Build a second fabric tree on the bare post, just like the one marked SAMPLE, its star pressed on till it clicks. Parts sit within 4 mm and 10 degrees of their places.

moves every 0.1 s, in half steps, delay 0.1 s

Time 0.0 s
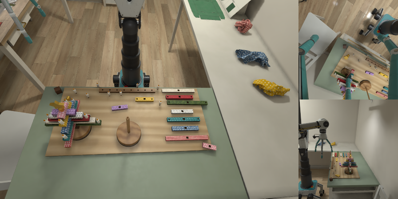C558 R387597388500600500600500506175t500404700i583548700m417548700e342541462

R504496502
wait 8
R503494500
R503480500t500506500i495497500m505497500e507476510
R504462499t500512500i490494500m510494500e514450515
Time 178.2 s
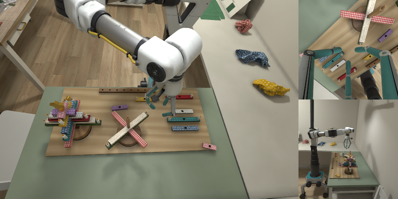C558 R531632322499600498465501594042t500472700i523514699m477514699e456557370

R631592540501534499500
R624600538501534499500
R617608536501532499500
R606612533500528497500
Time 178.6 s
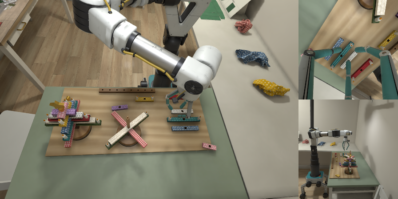C558 R551648328499600500483500599042t500472700i523514699m477514699e471563361

R588612528500522497500
R564602520500516497500
R539586513
R521560508499506499500e520530492
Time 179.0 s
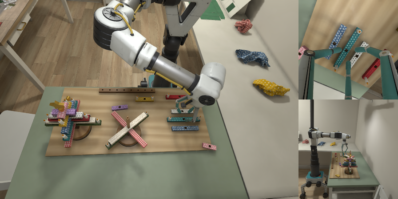C558 R563666331500600500494500600042t500472700i523514699m477514699e481572356

R510534505
hold
R503502503500500500500
hold
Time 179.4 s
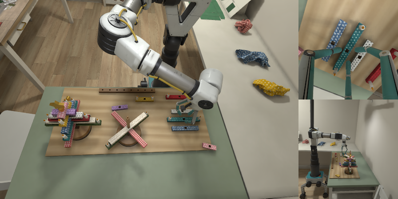C558 R564670332500600500495500600042t500472700i523514699m477514699e482574356

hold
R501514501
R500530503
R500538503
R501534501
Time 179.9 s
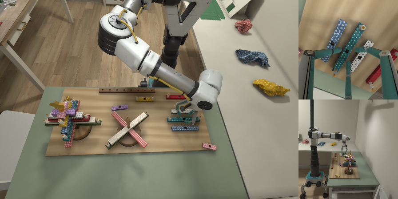C558 R564673332500600500495500600042t500472700i523514699m477514699e483576356

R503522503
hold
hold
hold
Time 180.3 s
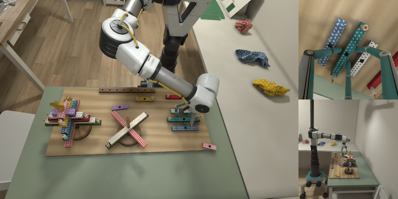C558 R564677332500600500495500600042t500472700i523514699m477514699e483577356

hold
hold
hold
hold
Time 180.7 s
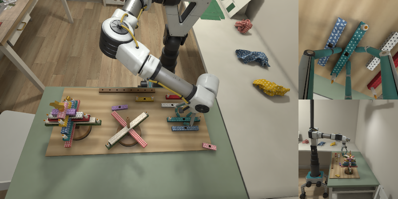C558 R564677332500600500495500600042t500472700i523514699m477514699e483577356

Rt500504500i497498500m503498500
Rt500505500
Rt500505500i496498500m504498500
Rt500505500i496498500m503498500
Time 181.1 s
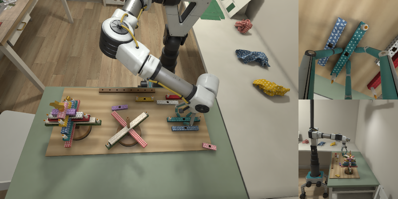C558 R564677332500600500495500600035t500477699i521512699m479512699e483577356

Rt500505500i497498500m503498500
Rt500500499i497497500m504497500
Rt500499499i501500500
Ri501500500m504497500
